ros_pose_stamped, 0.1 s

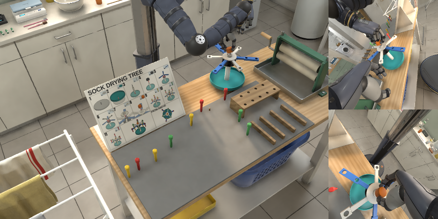R 399 -60 1075, 29 -7 -95, -92 23 -30, 23, tips 15 26 124, 24 64 126, 6 64 125, -10 42 56, -22 41 51. L 404 159 1061, 0 0 -100, -20 98 0, 35, tips 15 -22 124, 23 -72 125, 6 -72 125, -10 -40 66, -21 -39 60. Base. Camera 685 -1386 1984, -32 63 -71, 91 41 -5
right_pose: {position: {x: 0.3985, y: -0.0598, z: 1.0749}, orientation: {x: -0.607, y: 0.780, z: -0.120, w: 0.094}}
right_gripper: {position: 0.0232}
right_thumb: {thumb_x: 0.0150, thumb_y: 0.0261, thumb_z: 0.1240}
right_index: {index_x: 0.0239, index_y: 0.0644, index_z: 0.1256}
right_middle: {middle_x: 0.0060, middle_y: 0.0642, middle_z: 0.1252}
right_ring: {ring_x: -0.0099, ring_y: 0.0422, ring_z: 0.0560}
right_little: {little_x: -0.0217, little_y: 0.0413, little_z: 0.0509}
left_pose: {position: {x: 0.4043, y: 0.1586, z: 1.0614}, orientation: {x: 0.099, y: -0.995, z: 0.001, w: 0.000}}
left_gripper: {position: 0.0351}
left_thumb: {thumb_x: 0.0148, thumb_y: -0.0217, thumb_z: 0.1242}
left_index: {index_x: 0.0234, index_y: -0.0716, index_z: 0.1254}
left_middle: {middle_x: 0.0058, middle_y: -0.0720, middle_z: 0.1253}
left_ring: {ring_x: -0.0098, ring_y: -0.0400, ring_z: 0.0658}
left_little: {little_x: -0.0211, little_y: -0.0388, little_z: 0.0597}
base: {forward: 0.0000, left: 0.0000, turn_left: 0.000}

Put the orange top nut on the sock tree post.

right_pose: {position: {x: 0.3992, y: -0.0606, z: 1.0728}, orientation: {x: -0.607, y: 0.780, z: -0.120, w: 0.094}}
right_gripper: {position: 0.0083}
right_thumb: {thumb_x: 0.0164, thumb_y: 0.0455, thumb_z: 0.1191}
right_index: {index_x: 0.0227, index_y: 0.0539, index_z: 0.1225}
right_middle: {middle_x: 0.0058, middle_y: 0.0547, middle_z: 0.1216}
right_ring: {ring_x: -0.0100, ring_y: 0.0424, ring_z: 0.0558}
right_little: {little_x: -0.0211, little_y: 0.0409, little_z: 0.0517}
left_pose: {position: {x: 0.4043, y: 0.1584, z: 1.0615}, orientation: {x: 0.099, y: -0.995, z: 0.001, w: 0.000}}
left_thumb: {thumb_x: 0.0145, thumb_y: -0.0214, thumb_z: 0.1242}
left_index: {index_x: 0.0234, index_y: -0.0718, index_z: 0.1254}
left_ring: {ring_x: -0.0098, ring_y: -0.0400, ring_z: 0.0656}
left_little: {little_x: -0.0209, little_y: -0.0387, little_z: 0.0598}
